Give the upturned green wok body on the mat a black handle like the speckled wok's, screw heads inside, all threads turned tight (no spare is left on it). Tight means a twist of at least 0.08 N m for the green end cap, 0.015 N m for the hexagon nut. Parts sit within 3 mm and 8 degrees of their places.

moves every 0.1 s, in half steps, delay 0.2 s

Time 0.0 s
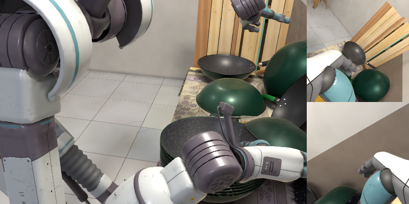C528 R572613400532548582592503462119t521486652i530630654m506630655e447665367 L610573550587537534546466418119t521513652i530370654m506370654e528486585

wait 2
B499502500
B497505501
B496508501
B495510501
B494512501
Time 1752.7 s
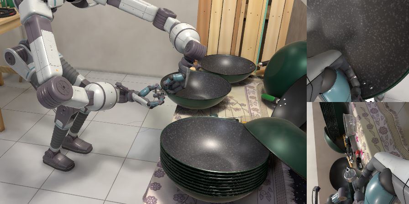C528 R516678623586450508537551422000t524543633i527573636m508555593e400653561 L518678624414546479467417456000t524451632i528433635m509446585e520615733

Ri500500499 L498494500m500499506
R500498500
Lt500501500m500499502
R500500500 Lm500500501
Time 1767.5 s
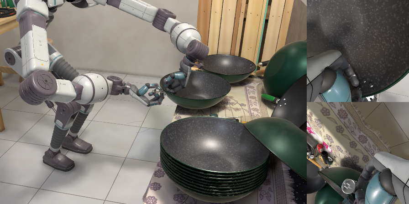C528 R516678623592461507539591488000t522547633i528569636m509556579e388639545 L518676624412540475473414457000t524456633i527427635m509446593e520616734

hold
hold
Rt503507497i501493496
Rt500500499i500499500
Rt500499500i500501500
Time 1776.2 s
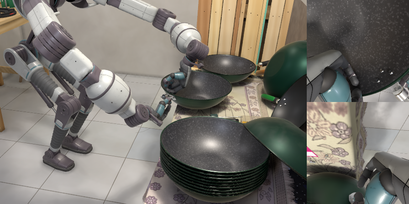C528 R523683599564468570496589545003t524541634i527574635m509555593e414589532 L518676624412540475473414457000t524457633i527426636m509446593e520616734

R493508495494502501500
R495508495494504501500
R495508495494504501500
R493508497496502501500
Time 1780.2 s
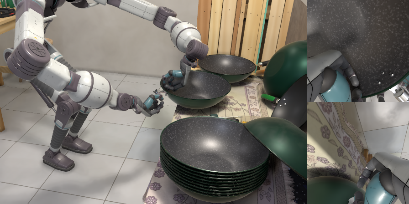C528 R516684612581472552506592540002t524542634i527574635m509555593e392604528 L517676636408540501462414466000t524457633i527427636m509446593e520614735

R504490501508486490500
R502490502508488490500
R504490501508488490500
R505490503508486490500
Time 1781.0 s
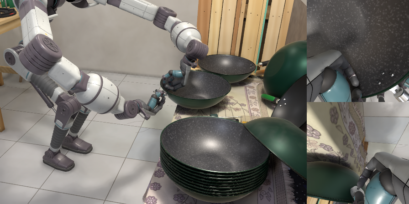C528 R517678613566456560509585553002t524542634i527574635m509555593e403600530 L518676636408540501462414466000t524457633i527427636m509446593e521614735

R500496500
hold
hold
hold
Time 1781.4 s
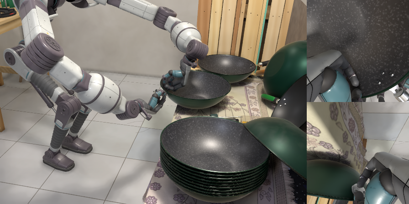C528 R518677613566455560507584555002t524542634i527574635m509555593e404600530 L517676636408540501462414466000t524457633i527427636m509446593e520614735

R504500501497500496500
R509500502493502495500
R509498502493504495500
R505496503493504497500
R502498502493504497500
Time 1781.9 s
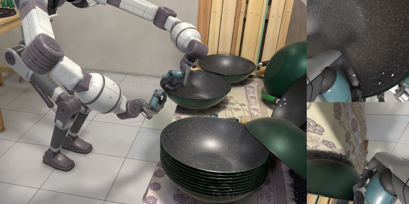C528 R519677614566455561510585551002t524542634i527574635m509555593e404600531 L517676636408540501462414466000t524457633i527427636m509446593e520614735

R504498501
R502500502498502498500
hold
hold
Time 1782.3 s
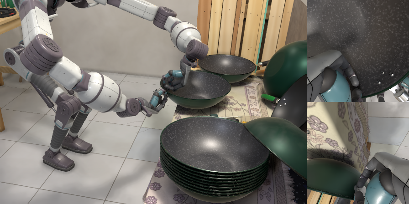C528 R520677614566457561513587548002t524542634i527574635m509555593e403601530 L517676636408540500462414466000t524457633i527427636m509446593e520614735

Rt500501500
R500500502498500498500t500505500i500496500
Ri500495500
Rt500505500
Rt500504500i500495500
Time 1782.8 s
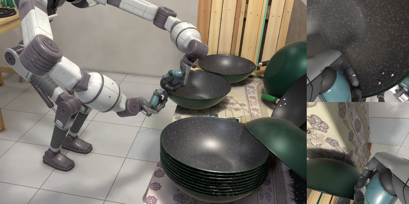C528 R520677614566457561513587547000t524546634i527571635m509555593e402601530 L517676636408540501462414466000t524457633i527427636m509446593e520614735

Rt500499499i500495500
Rt500500499i500499500
Rt501503497i501497498m500500498
R502498500t501507497i501496497m500499496
Rt501507497i501495497
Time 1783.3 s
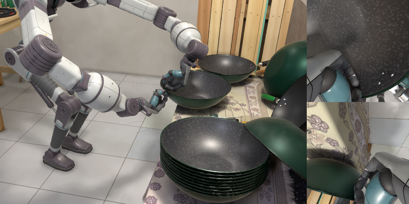C528 R520677614566457561513587547000t524546633i527569636m509555592e402601530 L517676636408540501462414466000t524457633i527427636m509446593e520614735

Rm500500496
Ri501494497m500500496
R500500502502500502500m500500496
R500500502509496506500m500500496
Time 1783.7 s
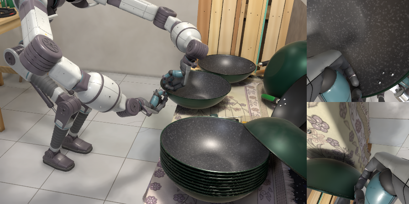C528 R520677614566457561513587547000t524547633i527569635m509554587e402601530 L517676636408540501462414466000t524457633i527427636m509446593e520614735

R500498502516492509500
R502498500521488512500m500500496
R502500500521488512500
Rm500500496
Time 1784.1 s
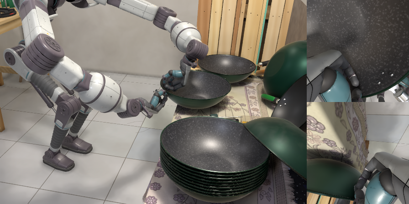C528 R520677614566455560507583555000t524547633i527569635m509554583e407599531 L517676636408540501462414466000t524457633i527427636m509446593e520614735

R500498500504498501500
Rm500501498
hold
hold
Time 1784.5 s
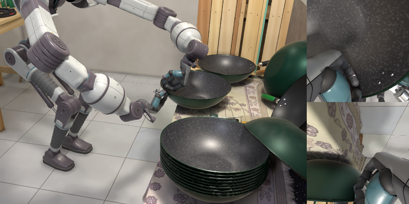C528 R520677614565453559501579561000t524547633i527569635m509555579e409599532 L517676636408540501462414466000t524457633i527427636m509446593e520614735

hold
hold
R500498502
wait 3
R502498500507496505500
R502498500514492509500
R500498502518490511500
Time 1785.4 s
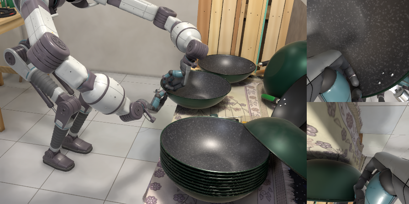C528 R520677614565453559499578563000t524547633i527569635m509555579e410599532 L517676636408540501462414466000t524457633i527427636m509446593e520614735

R500500502518490509500
R500498500511494506500
R500498500
hold
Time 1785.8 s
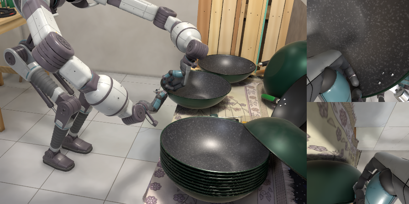C528 R520677614565450557490569571000t523547633i527569635m509555579e414599534 L518676636408540501462414466000t524457633i527427636m509446593e520614735

hold
Rt502504498i501496498
Rt500501499i500499499
Rt500499500i500501500
hold
Rt500498500i500501500
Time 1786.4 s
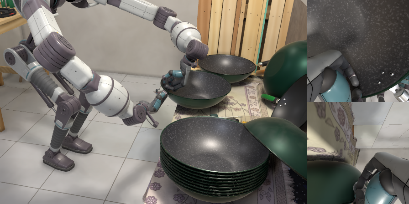C528 R520677614565450557490569571000t524547633i527569635m509555579e414599534 L517676636408540501462414466000t524457633i527427636m509446593e520614735

Rt500498500i500501500
Rt500496500i499503500
Ri499504500
hold
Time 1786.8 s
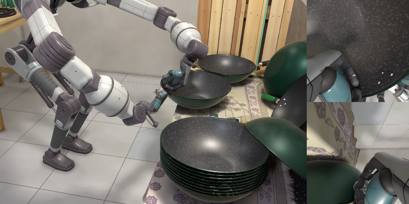C528 R520677614565450557490569571000t524544633i527571635m509555579e414599534 L517676636408540501462414466000t524457633i527427636m509446593e520614735

Ri500503500
R500502502498500498500
R502502500489506494500
R502500500482510489500
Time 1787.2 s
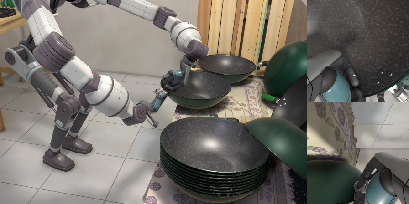C528 R520676614565450558490570571002t523542633i527575635m509555579e414599534 L517676636408540501462414466000t524457633i527427636m509446593e520614735

R500500498477512486500m500500502
R498500498473514485500i500499500m500499507
R500500498473516485500m500500507
R500498500477514486500m500500507
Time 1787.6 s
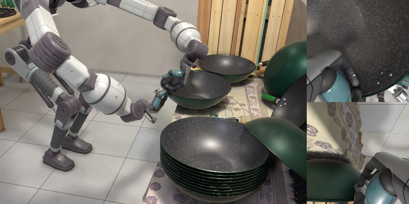C528 R520677614566455560506583556002t523542633i527575635m509554583e408599532 L517676636408540500463414466000t524457633i527427636m509446593e520614735

R498500500486508493500m500500507
Rm500500506
Rm500500505
hold
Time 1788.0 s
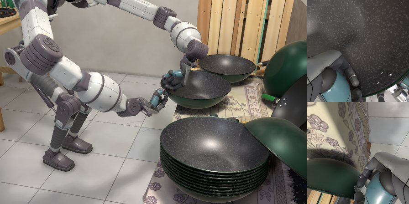C528 R520677614566457561513587548002t523542633i527574635m509554590e403600530 L517676636408540500462414466000t524457633i527427636m509446593e520614735

hold
R501500504505498503500t501502500i500498500
R501500506511494506500t500505500i500495500
R501500504514492507500
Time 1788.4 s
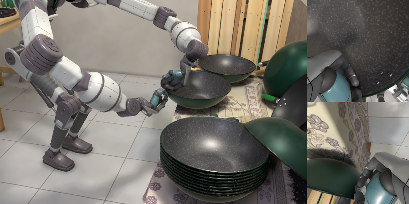C528 R520677614567456560511586550002t524542633i527574635m509554593e404600530 L517676636408540501462414466000t524457633i527427636m509446593e520614735

R502500502514492507500t500504500i500495500
R500500502509496506500t500503500i500498500
Rt501503500i500501500
Rt501503498i501496498m500500499
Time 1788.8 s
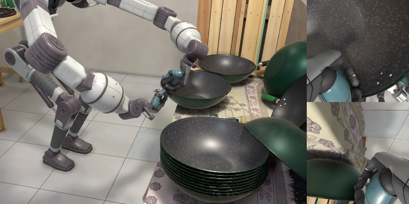C528 R520677615566454559504581558000t524547634i527570635m509554593e407599532 L517676636408540501462414466000t524457633i527427636m509446593e520614735

Rt502508495i502491495m500499496
Ri502490495
Rm500500496
Rt501509495m500500496
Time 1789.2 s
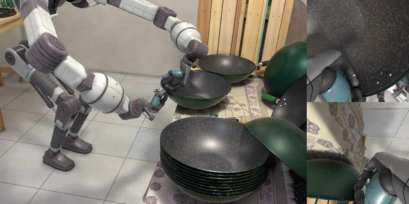C528 R520677615566454559504581558000t524547633i528570635m509554589e407599532 L517676636408540501462414466000t524457633i527427636m509446593e520614735

Ri501490495m500500496
Rm500500496
hold
Rt501510494i502489494m500500496
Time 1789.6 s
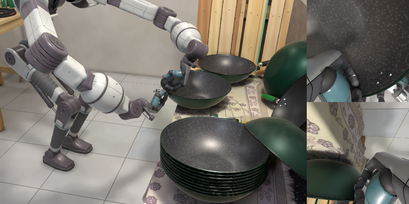C528 R520677615566454559504581558000t524547633i527570635m509554585e407599532 L517676636408540501462414466000t524457633i527427636m509446593e520614735

Rm500500496
R500498500502498500500t501511494
R500498500507496503500i502488494m500501497
R500498502514494507500t502511494
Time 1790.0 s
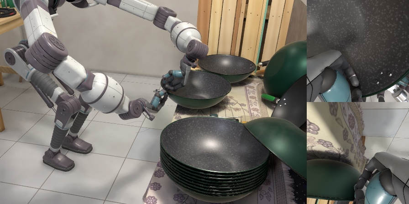C528 R520677615566454559504581559000t524547633i527570635m509554580e408599532 L517676636408540501462414466000t524457633i527427636m509446593e520614735

R500500502511494506500t502512494m500501498
Rt502512493
R502498500
Rt502513493i503487493
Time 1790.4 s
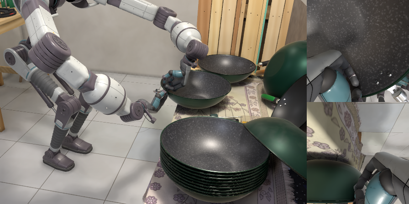C528 R520677615566452559499577564000t524547634i527569636m509555578e410599533 L517676636408540501462414466000t524457633i527427636m509446593e520614735

hold
hold
Rt501513492
hold
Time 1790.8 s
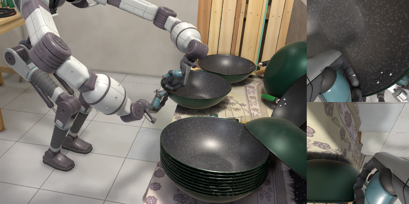C528 R520677615566452559499577564000t525547634i530569636m509555578e410599533 L517676636408540501462414466000t524457633i527427636m509446593e520614735

R500500500505498503500t501508495i499492495m500501500
R500500502512494508500t500506497i498494497
R500498502511494506500
Ri500494497
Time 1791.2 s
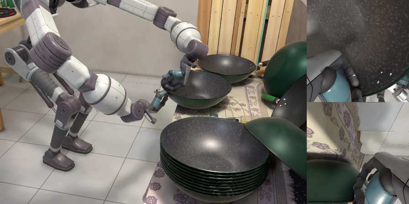C528 R520677615566452558496574567000t524547633i529569636m509556578e412599533 L517676636408540501462414466000t524457633i527427636m509446593e520614735

R500498500
hold
hold
Rt501504498i500496498
